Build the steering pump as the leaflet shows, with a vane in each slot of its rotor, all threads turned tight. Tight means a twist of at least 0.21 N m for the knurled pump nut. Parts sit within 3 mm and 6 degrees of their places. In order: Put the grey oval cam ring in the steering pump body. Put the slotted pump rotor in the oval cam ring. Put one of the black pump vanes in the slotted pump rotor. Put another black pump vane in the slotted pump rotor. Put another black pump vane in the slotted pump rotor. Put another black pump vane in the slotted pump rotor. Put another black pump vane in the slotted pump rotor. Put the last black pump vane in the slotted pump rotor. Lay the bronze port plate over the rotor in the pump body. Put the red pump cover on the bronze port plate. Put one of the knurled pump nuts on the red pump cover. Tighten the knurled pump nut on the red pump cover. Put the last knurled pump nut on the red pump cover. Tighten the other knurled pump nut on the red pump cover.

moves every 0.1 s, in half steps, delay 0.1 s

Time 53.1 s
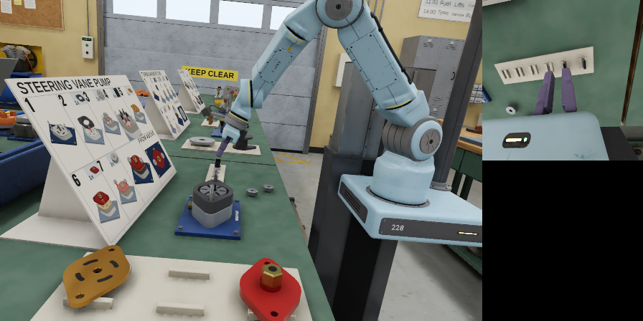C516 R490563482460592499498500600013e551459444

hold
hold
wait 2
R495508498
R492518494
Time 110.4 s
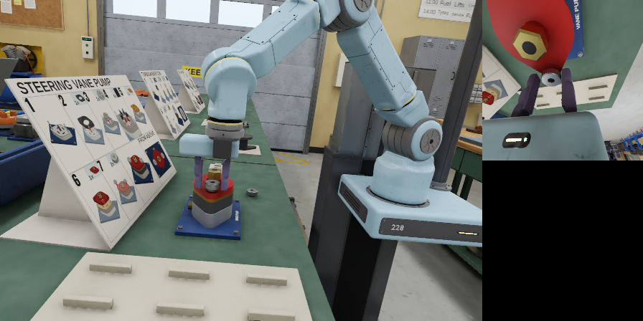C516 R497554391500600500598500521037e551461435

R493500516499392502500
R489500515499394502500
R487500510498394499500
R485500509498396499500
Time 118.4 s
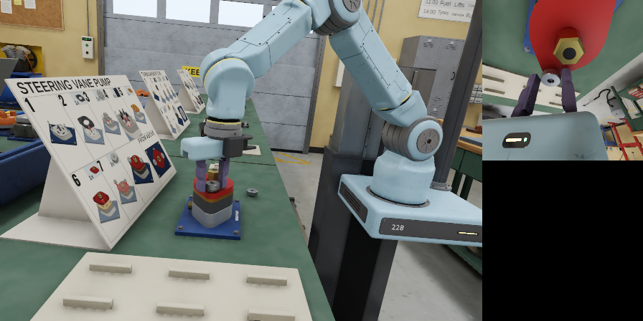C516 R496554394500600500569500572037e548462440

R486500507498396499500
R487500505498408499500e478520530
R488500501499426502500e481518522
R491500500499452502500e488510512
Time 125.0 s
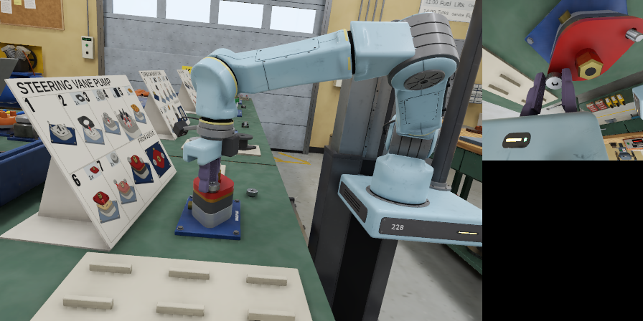C516 R493554395500600502542498591027e571489382

hold
R499506471496500500500
hold
hold
R503506477
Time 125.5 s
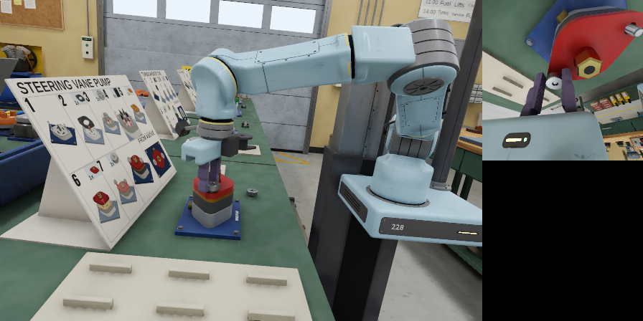C516 R493554395500600502544498590027e571489382

R506506485e508510491
R509506489e507514488
R510504493496498498510e507512490
R511504496
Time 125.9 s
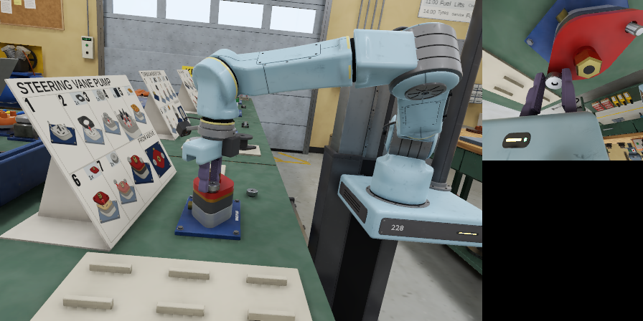C516 R493554394499600501545500589027e572491381

R511500500
R508482501
R500462504500496500500e505488504
R505452509500480500500e507482505
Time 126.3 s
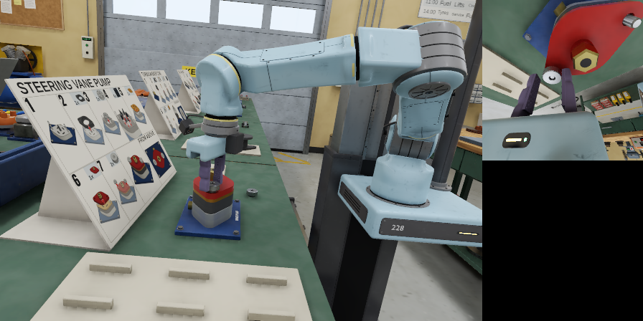C516 R495550395500600500543500590037e574489381

R510456513500458500500
R511472520500436500500
R511490520501420498500
R511502520501414498500
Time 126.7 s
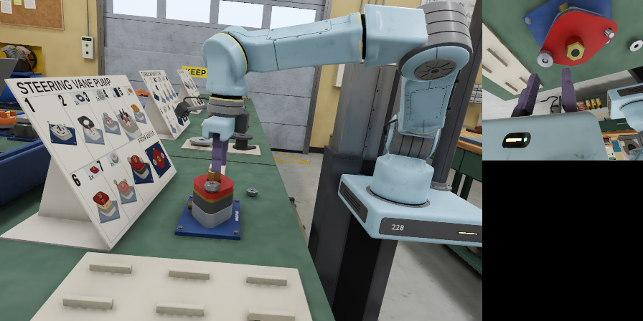C516 R497544398500600500508500600037e575482384

R512506523500414500500
R516508524500414500500
R516508524500414500500
R514508523498412499500
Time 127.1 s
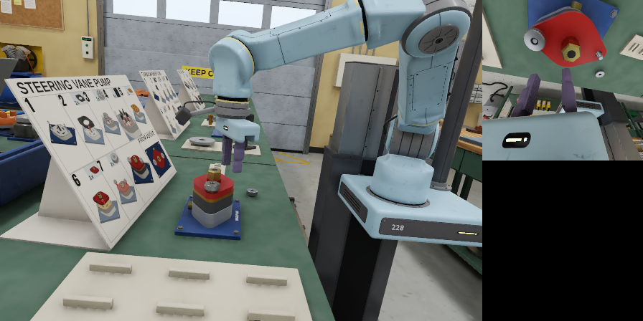C516 R500546404500600500438499579037e576470393

R514508523498414499500
R514508523500414500500
R516508524500412500500
R513510525500412500500
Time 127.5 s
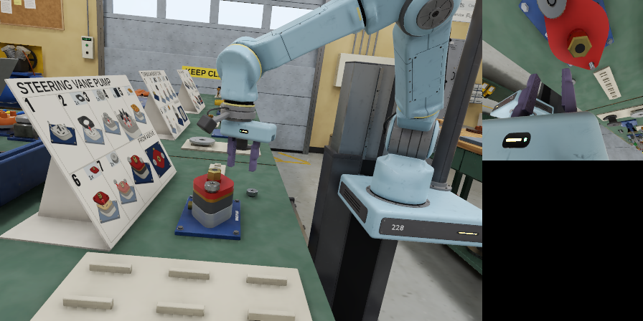C516 R503548409500600500403500523037e575461403

R513510525500414500500
R514510523501416498500
R516510524501414498500
R516512524500414500500
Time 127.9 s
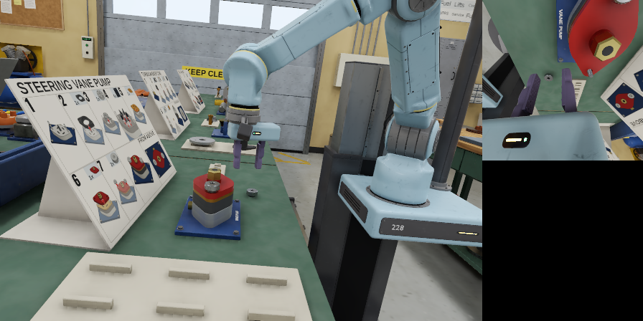C516 R506550414500600500409500458037e573455413

R514512523500414500500
R514512523500414500500
R514512523500414500500
R516512524500414500500
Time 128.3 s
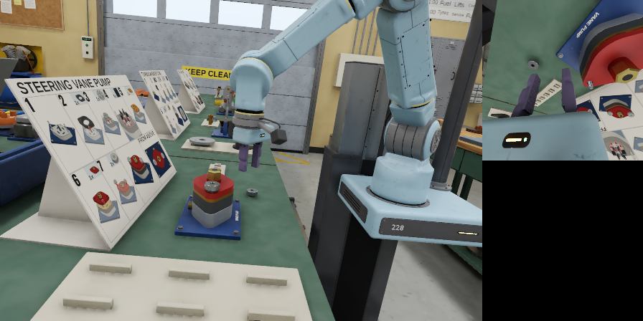C516 R509553420500600500454500411037e572451423

R516514524500414500500
R516514524500414500500
R514514523500414500500
R513514525500412500500
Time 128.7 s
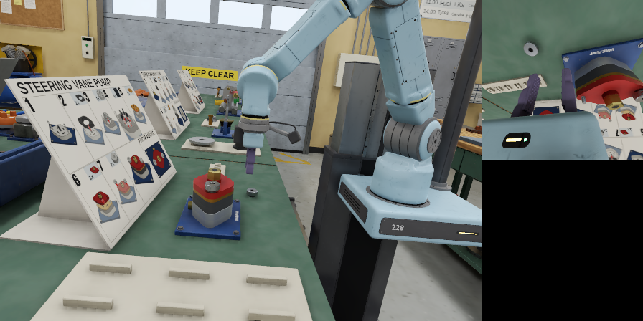C516 R512556425500600500519500402037e569448431

R515516526500412500500
R516516524498414499500
R514516523498414499500
R514514523500414500500
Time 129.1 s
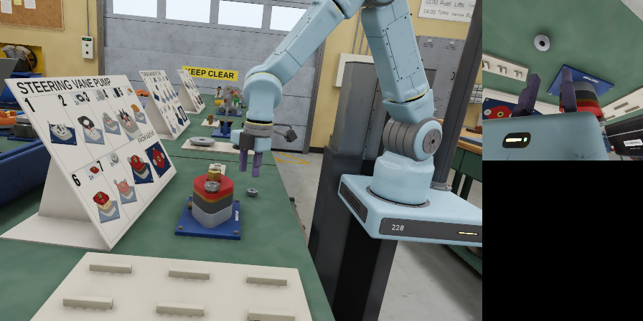C516 R515559430500600500570500428037e567448438

R516516524499414502500
R516516524499414502500
R514516523500414500500
R512514518500418500500
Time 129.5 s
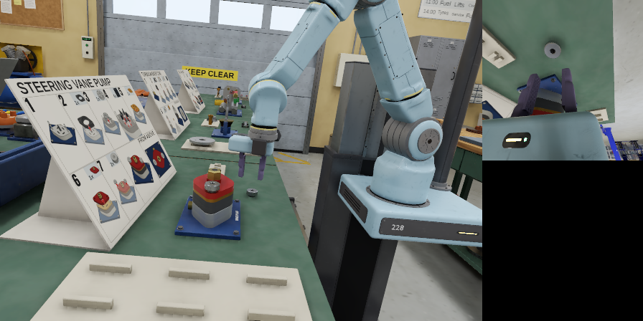C516 R518563435500600500599500487037e565447446

R508512517498426499500
R509516515498450499500
R506520511500476500500
R504512506
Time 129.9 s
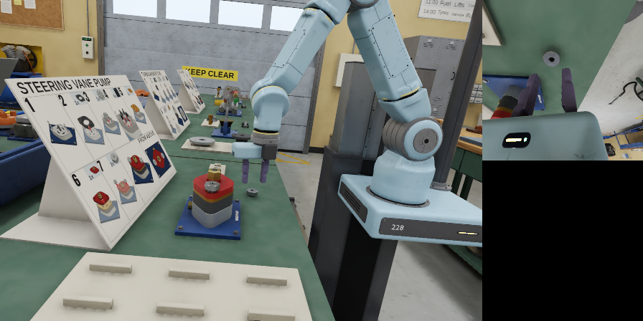C516 R520567439500600500594500534037e562448453

hold
hold
hold
R496514505
R492524509
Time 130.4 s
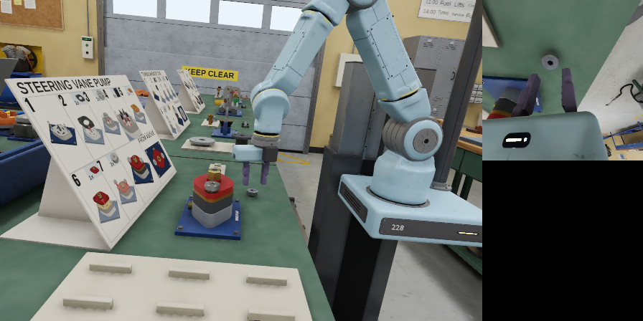C516 R521567439500600500594500534037e561449453

R492526508
R496522505
R497520501
R497518501
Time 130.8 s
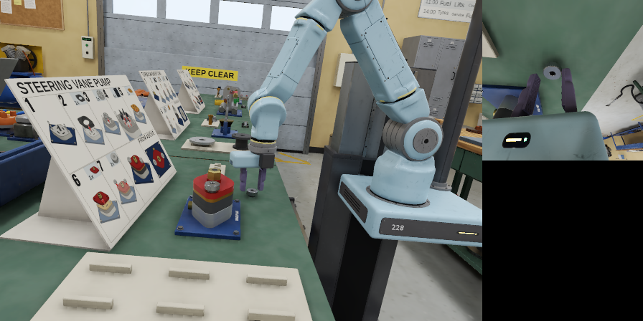C516 R519573441500600500594499534037e557452453

R500510500
hold
R500500500
R500500500499500502463
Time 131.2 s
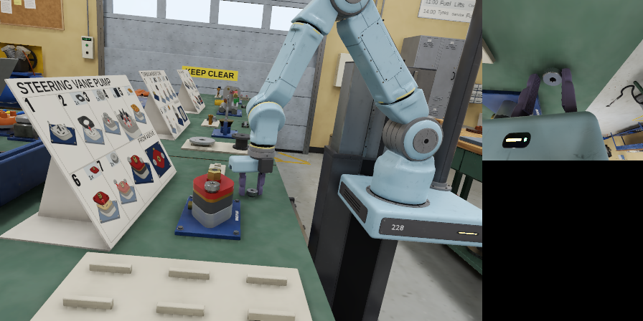C516 R519575441500600500594500534037e556453453

hold
R500500500500500500500
hold
hold
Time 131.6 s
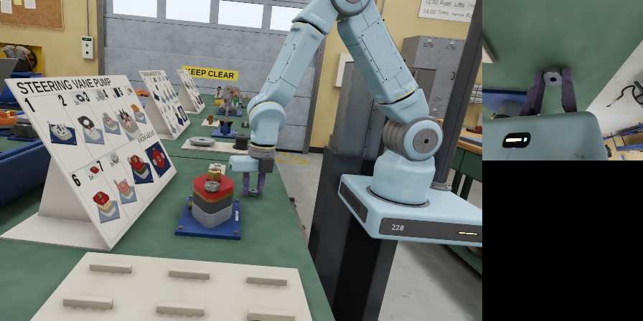C516 R519575441500600500594500534027e556453453

hold
R497482497
R491462492500494500500
R474444480500468500500
R455432467500442500500
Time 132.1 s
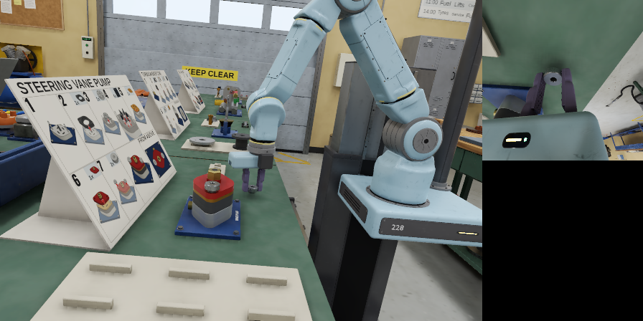C516 R517569439500600500592500539027e560450454

R444426458500428500500
R438424453498420499500
R436432452498418499500
R437442450497420501500
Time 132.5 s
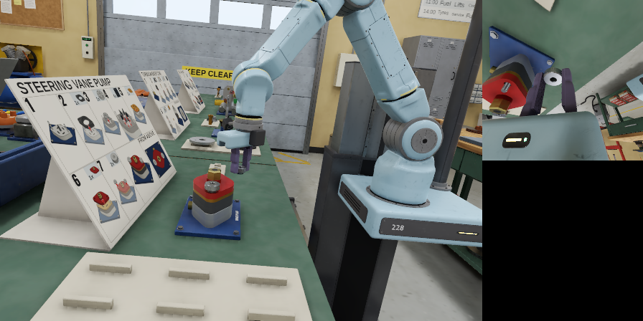C516 R507555431500600500563500577027e560449457

R445460456499424502500
R452476464500432500500
R468504477500460500500
R483522488
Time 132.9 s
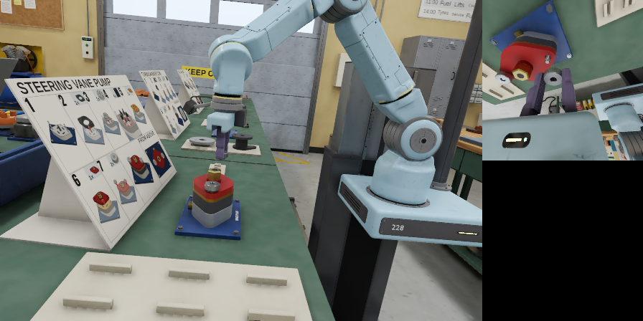C516 R495546422500600500512500599027e555454457

R495520496500498500500
hold
hold
hold
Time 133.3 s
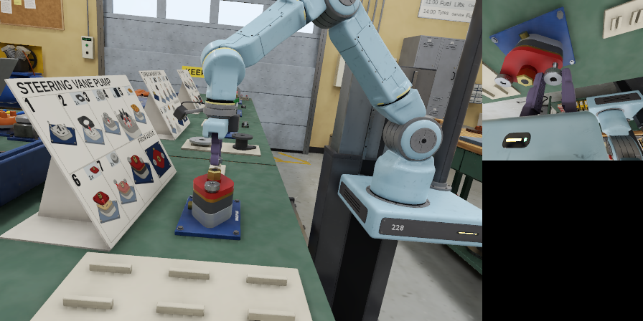C516 R493549420500600500505500600027e552456457

R500506500
R502512501
R502516501
R502514501
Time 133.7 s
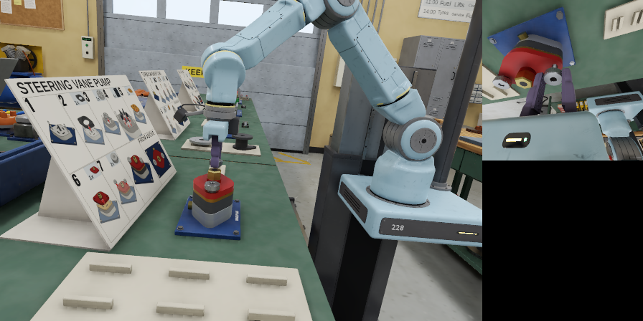C516 R493551420500600500505500600027e551457456

R500512500
R500510500
R500506500
hold
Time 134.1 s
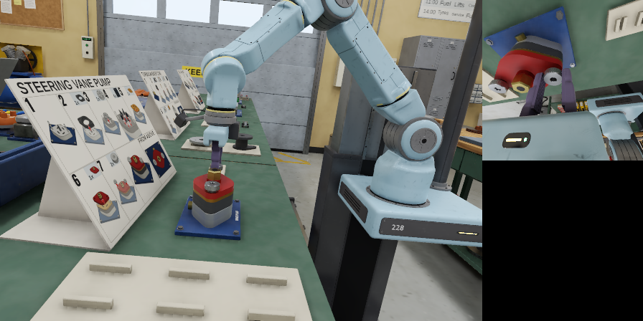C516 R493553420500600500505500600027e550458456

hold
R502502501500526500500
R505502498500556500500
R508502497500582500500
R509504495500598500500
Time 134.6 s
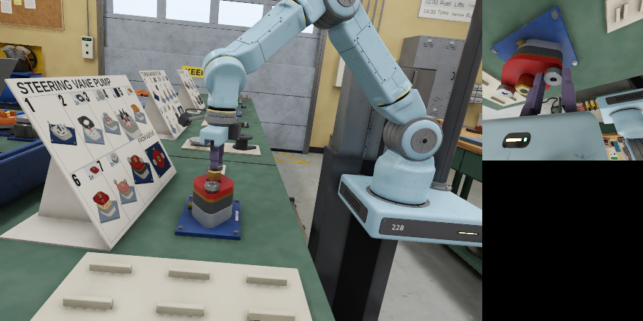C516 R494553420500600500533500595027e552456453

R508504492501610498500
R507504490501612498500
R505504489503614499500
R501504487503614499500
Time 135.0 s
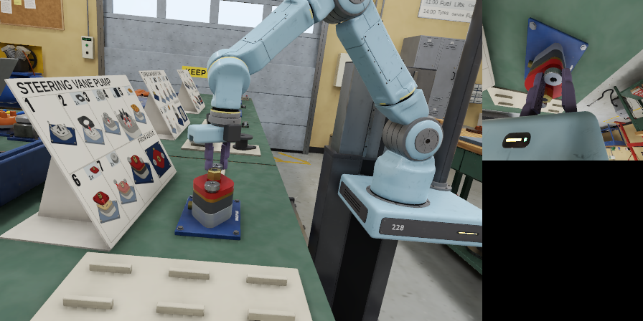C516 R496553419500600499587500549027e555455447

R499504487503612499500
R495504487501614498500
R492504488501614498500
R490504489501614498500
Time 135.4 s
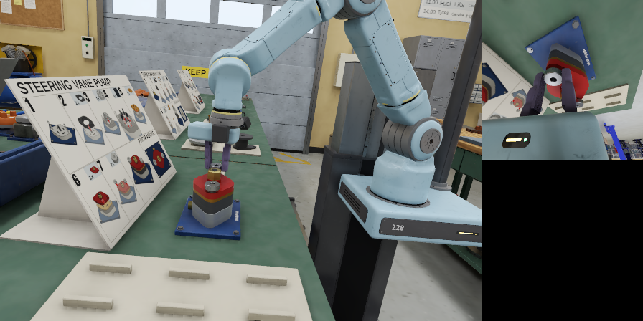C516 R496553415500600500590500456027e558455435

R489504491501614498500
R485506494501614498500
R485506495501612498500
R485506500502614501500
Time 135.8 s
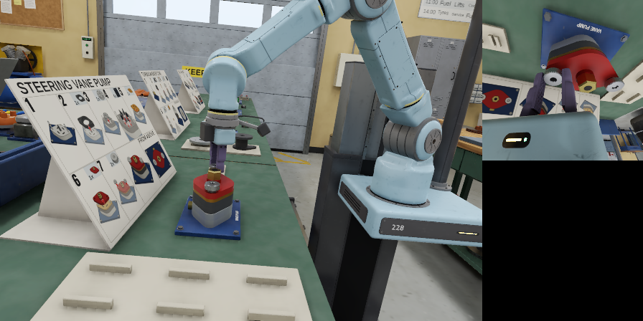C516 R494553414500600500535500406027e559457428

R484506502502612501500
R485506504500612500500
R486506507500612500500
R489506510500612500500
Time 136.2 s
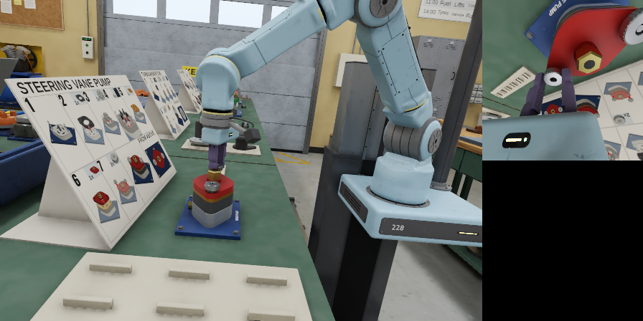C516 R491553414500600500443500418027e560462417

R490506513500614500500
R492506514500614500500
R495506515502614501500
R498506514503616499500
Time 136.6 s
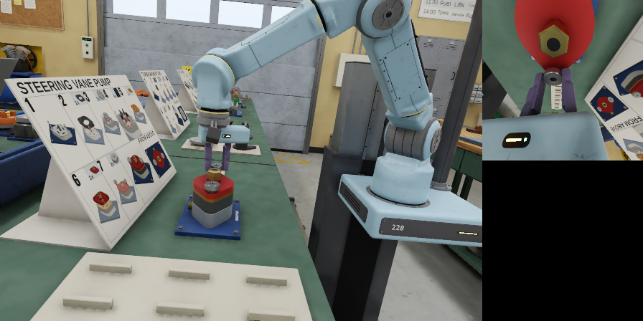C516 R490553416500600500400500490027e561467409

R503506514500612500500
R503506512502614501500
R506506511502614501500
R509506510502614501500
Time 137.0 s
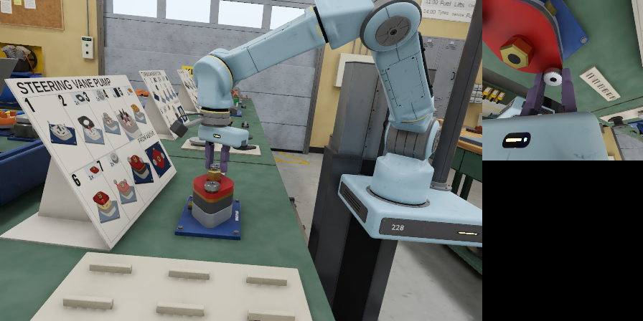C516 R490553419500600500421500561027e563471402

R510506507502612501500
R511506505502610501500
R508506501502596501500
R506506501502572501500
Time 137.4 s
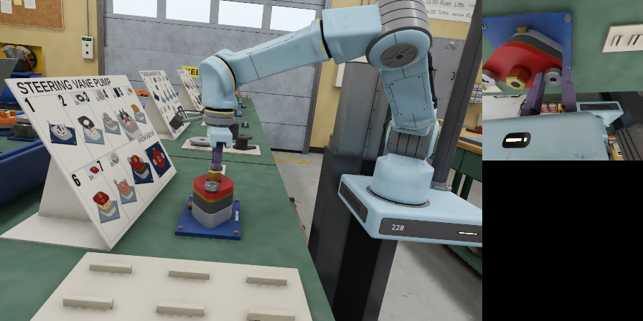C516 R493553420500600499493501600027e565480393

R502506501502542501500
hold
hold
R498506504500500500510
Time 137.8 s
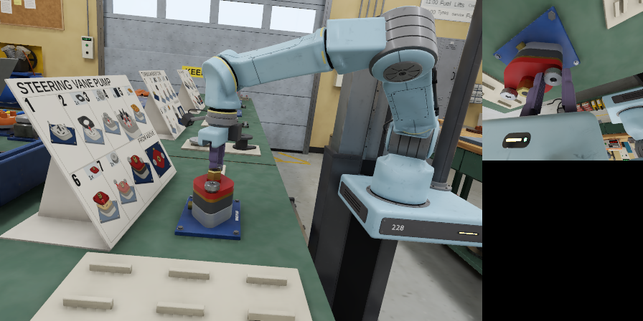C516 R494553420500600500528500596027e566484389

R499506508500496500500
R496504509500474500500
R494500504500446500500
R488500501500418500500
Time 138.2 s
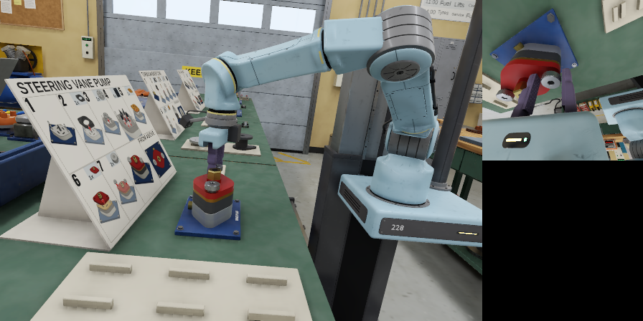C516 R493554421500600500514500599037e565482391

R484500497500398500500
R484498493500388500500
R486498492500388500500
R488498488500388500500
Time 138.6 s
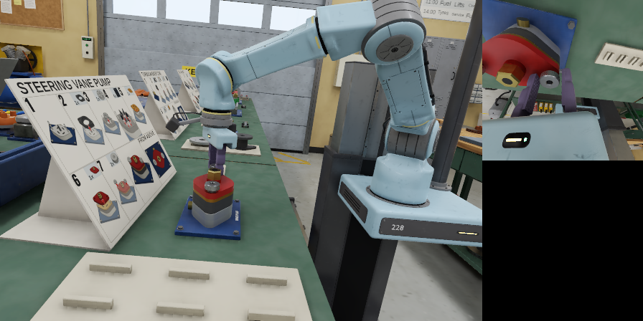C516 R490554420500600500441500581037e562473401

R491500485498388499500
R495500482498386499500
R496500483500388500500
R501500483500388500500
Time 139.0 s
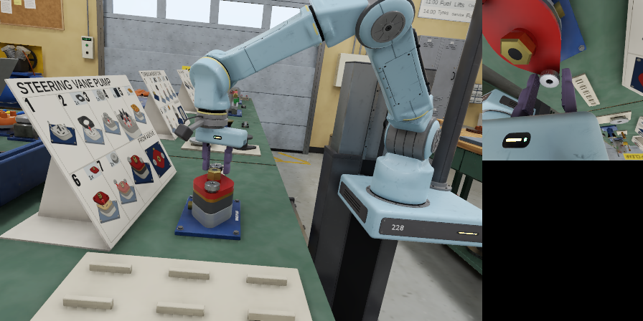C516 R488554418500600500402500518037e561469408

R505500483500388500500
R508498486500388500500
R510498487498388499500
R514500489498390499500
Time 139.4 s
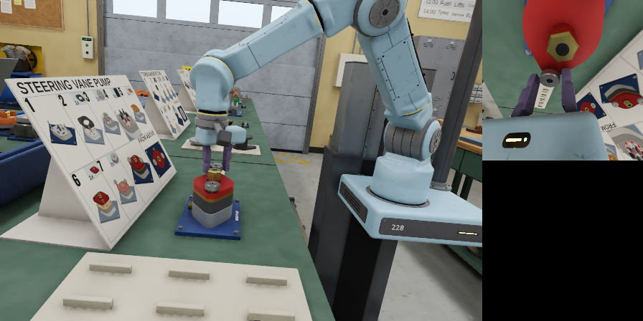C516 R490554414500600500430500429037e559462418

R517500492500388500500
R517500496500386500500
R517500501500388500500
R518500504497388501500
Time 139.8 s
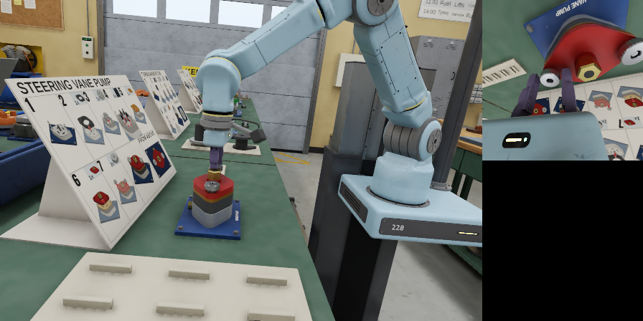C516 R493554413500600500508500400037e559458426

R517500505497388501500
R513498510500388500500
R511500514500388500500
R508500517499388502500
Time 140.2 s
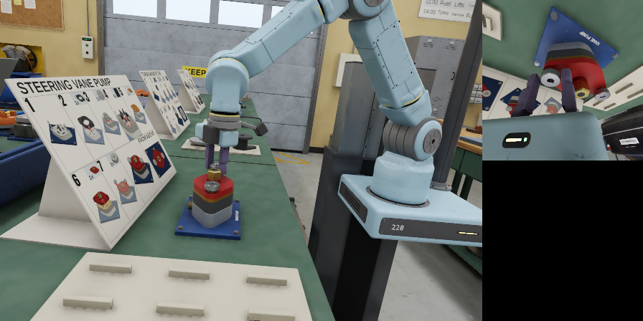C516 R496554414500600500581500441037e558455435

R505498518497388501500
R502498516498388499500
R496500518500388500500
R493502516499390502500
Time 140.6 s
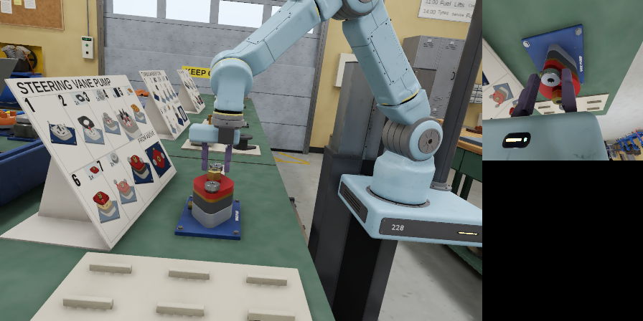C516 R497553417500600500599500513037e556454443

R492500514497392501500
R488500512498392499500
R487500510500394500500
R487500505499410502500
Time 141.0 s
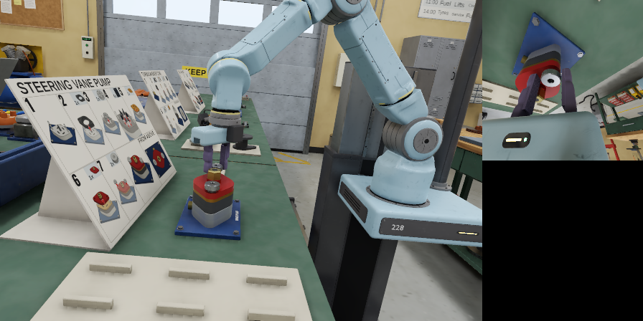C516 R495554420500600500557500582037e553456452

R489500504497430501500
R495500502498458499500
hold
hold
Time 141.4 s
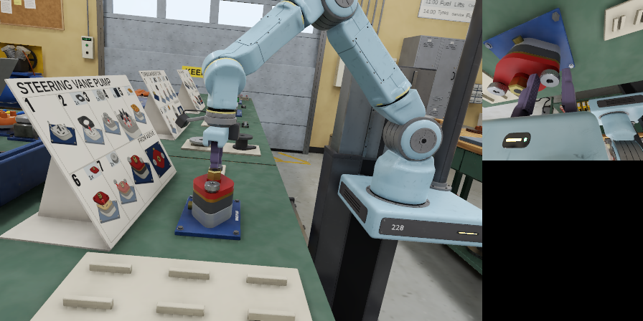C516 R493554421500600500506500600037e550458457

R498500499
R498500499500500500463
R500500496
R501500494500502500500
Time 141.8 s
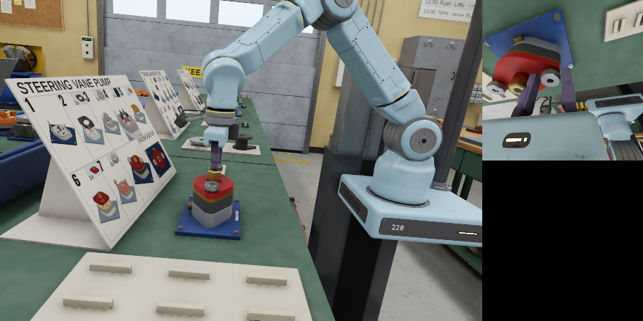C516 R493554421500600500505500600036e550458457

R502500496502522501500
R505500498502548501500
R508502497501576498500
R511502496501596498500
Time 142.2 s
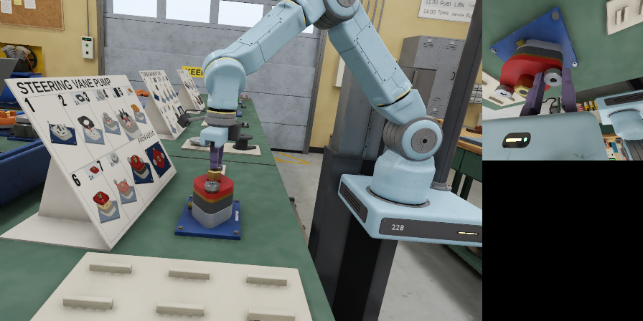C516 R494554420500600500530500595027e552457453

R510502491503606499500
R509502489503612499500
R506502487501612498500
R502502486501614498500
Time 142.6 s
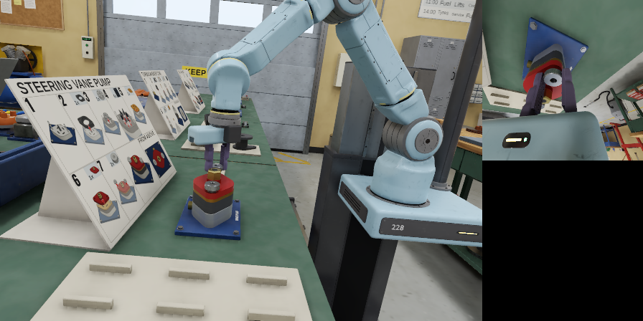C516 R496553418500600500590500543027e555455445

R499502487503610499500
R496502485503612499500
R493502486501612498500
R490504487500614500500
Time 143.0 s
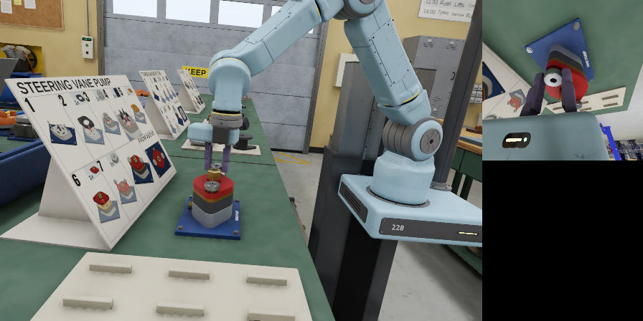C516 R496553416500600500591500459027e558455435

R487504490500612500500e503512464
R486504492501612498500e500514465
R485504495501610498500
R483504499503614499500
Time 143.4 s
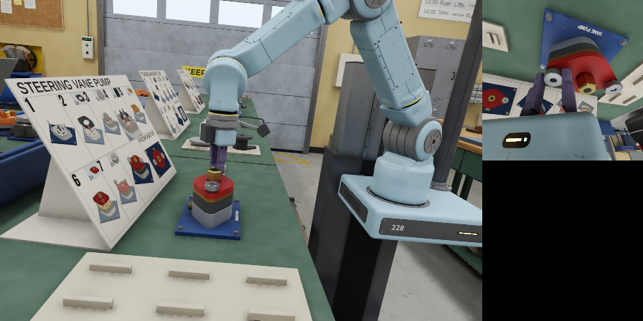C516 R494553414500600500529500404027e559458427

R482504501502614501500
R483504504502612501500
R485504509500612500500
R487504510500614500500
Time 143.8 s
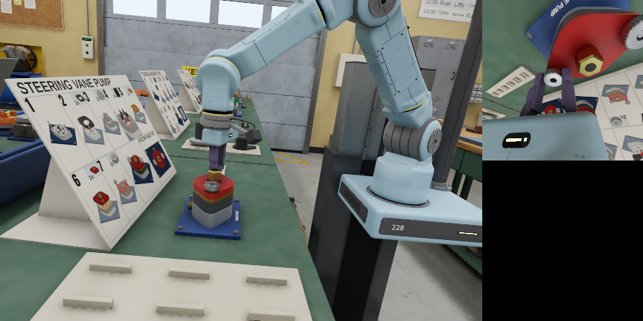C516 R491553414500600500446500416027e560461418

R488504512502614501500
R492504514502612501500
R495504515502612501500
R497504516500612500500
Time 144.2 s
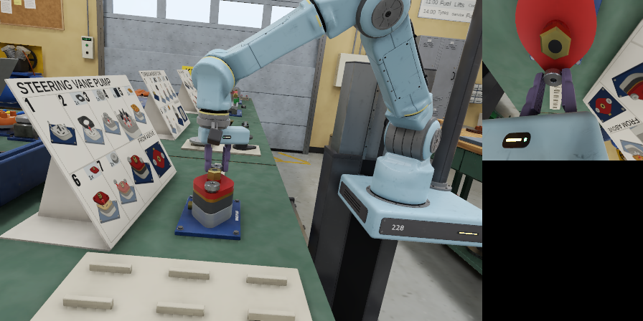C516 R490553416500600500401500486027e561466410

R502504516500612500500
R504504515503612499500
R507504514503614499500
R509504510502614501500
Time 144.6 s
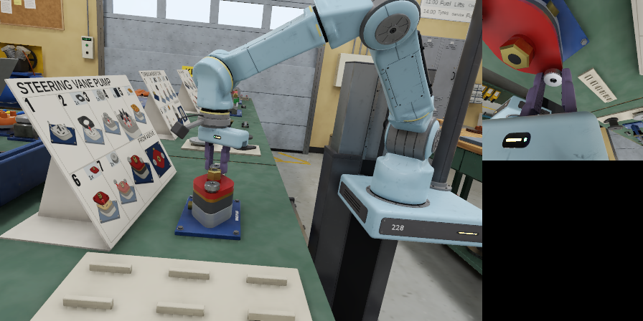C516 R490553419500600500425500566027e563473401

R509504508502614501500
R511504505502612501500
R509504504502598501500
R508504501500578500500
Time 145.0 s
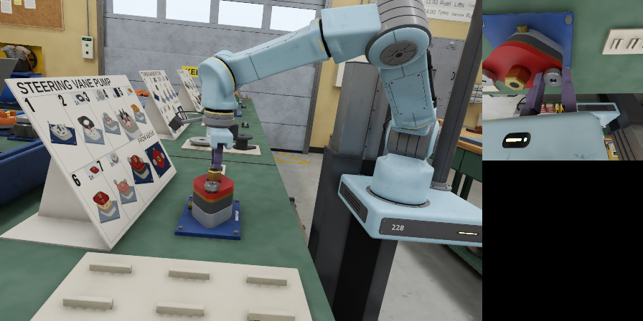C516 R493553420500600500499500600027e565481391

R504504502500548500500
hold
R499504502501504498500
hold
